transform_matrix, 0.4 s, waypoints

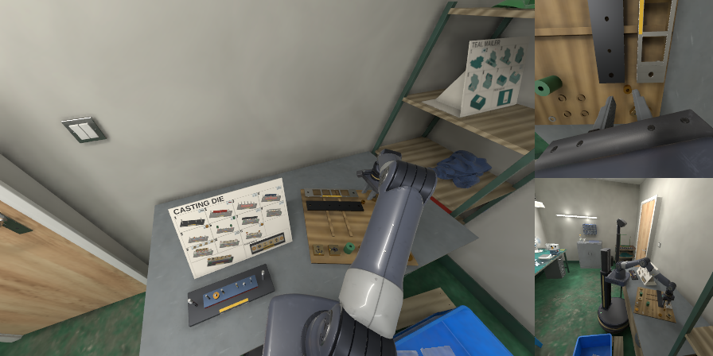R 655 -233 87, -1 0 -100, 92 39 -1, 32. Base. Head 9 45. Camera 23 165 765, 70 11 -71, 16 -99 0
matrix: -0.395 0.919 -0.005 0.655 0.919 0.395 -0.003 -0.233 -0.001 -0.006 -1.000 0.087; gripper: 0.032
base: 0.000 0.000 0.000
head: 0.156 0.785

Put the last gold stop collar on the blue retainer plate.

matrix: -0.389 0.921 0.001 0.664 0.921 0.389 -0.001 -0.241 -0.002 0.000 -1.000 0.023
